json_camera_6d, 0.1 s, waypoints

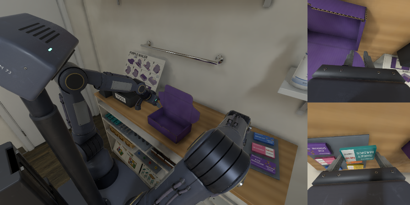R 349 189 722, 24 54 81, -86 -27 43, 99. L 18 16 936, 45 43 78, -74 -31 60, 30. Base. Camera 1433, -3 -82 -58
{"right": {"position": [0.349, 0.189, 0.722], "rotation": [-0.449, 0.800, -0.399, -0.862, -0.270, 0.429], "gripper": 0.099}, "left": {"position": [0.018, 0.016, 0.936], "rotation": [-0.503, 0.846, -0.178, -0.735, -0.310, 0.603], "gripper": 0.030}, "base": [0.000, 0.000, 0.000]}

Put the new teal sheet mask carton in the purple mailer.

{"right": {"position": [0.236, 0.148, 0.739], "rotation": [-0.534, 0.770, -0.350, -0.798, -0.323, 0.509], "gripper": 0.089}, "left": {"position": [-0.022, -0.011, 0.961], "rotation": [-0.495, 0.712, -0.499, -0.819, -0.189, 0.542], "gripper": 0.030}, "base": [0.000, 0.000, 0.000]}
